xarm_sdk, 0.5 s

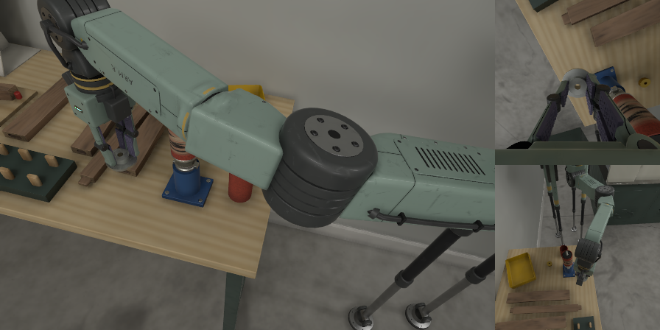R 854 -228 176, 0 0 -100, -67 -75 0, 30. Base. Camera 691 218 625, -12 -66 -74, -99 10 8
arm.set_servo_cartesian([854.1, -228.3, 176.3, -180.0, 0.2, -41.8])
arm.set_gripper_position(210)
base.move(0.0, 0.0, 0.0)

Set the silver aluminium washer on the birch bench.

arm.set_servo_cartesian([872.3, -222.8, 60.3, -179.9, 0.0, -47.5])
arm.set_gripper_position(0)
base.move(0.1, 0.0, 0.0)
